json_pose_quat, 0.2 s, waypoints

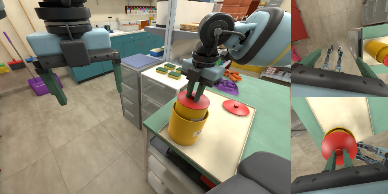R 424 -318 229, 0 -1 -100, -98 -21 0, 22. L 433 -7 327, 0 0 -100, 0 -100 0, 110. Base. Camera 189 -34 476, 73 -31 -61, -39 -92 0
{"right": {"position": [0.424, -0.318, 0.229], "rotation": [0.002, 0.778, -0.629, 0.003], "gripper": 0.022}, "left": {"position": [0.433, -0.007, 0.327], "rotation": [0.000, 1.000, 0.001, 0.000], "gripper": 0.110}, "base": [0.000, 0.000, 0.000]}

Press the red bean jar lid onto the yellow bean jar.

{"right": {"position": [0.423, -0.318, 0.185], "rotation": [0.003, 0.778, -0.628, 0.002], "gripper": 0.001}, "left": {"position": [0.432, -0.007, 0.327]}}
